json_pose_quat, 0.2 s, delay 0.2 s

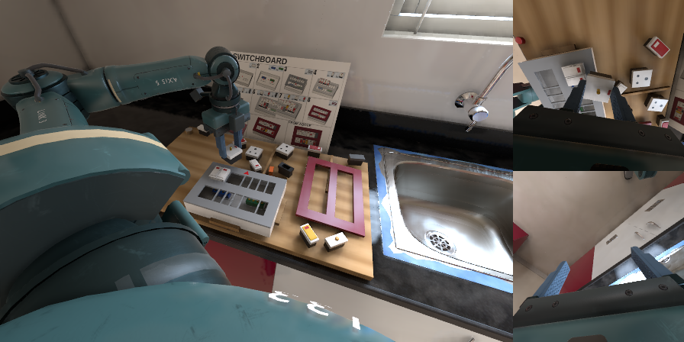R 390 -546 301, 0 0 -100, 0 100 0, 110. L 339 442 126, 0 1 -100, 100 8 0, 44. Base. Head 47 43. Camera 85 61 469, 49 54 -69, 74 -68 0
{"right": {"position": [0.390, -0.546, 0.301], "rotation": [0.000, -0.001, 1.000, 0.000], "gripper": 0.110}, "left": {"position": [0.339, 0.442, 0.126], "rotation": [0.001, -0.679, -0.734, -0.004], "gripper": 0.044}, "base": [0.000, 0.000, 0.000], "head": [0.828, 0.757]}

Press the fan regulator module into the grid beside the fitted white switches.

{"left": {"position": [0.312, 0.394, 0.117], "rotation": [-0.002, -0.517, -0.856, 0.000], "gripper": 0.033}, "head": [0.825, 0.756]}
